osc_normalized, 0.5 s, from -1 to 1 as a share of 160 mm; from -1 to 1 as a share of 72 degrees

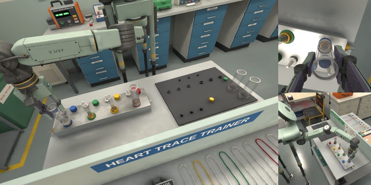R 648 -465 146, 0 0 -100, 20 -98 0, 34. Base. Camera 1040 -175 521, -69 11 -71, 26 96 -11

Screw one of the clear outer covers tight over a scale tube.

[-0.001, -0.002, -0.033, 0.000, 0.000, -0.281, 0.53, 0.000, 0.000, 0.000]
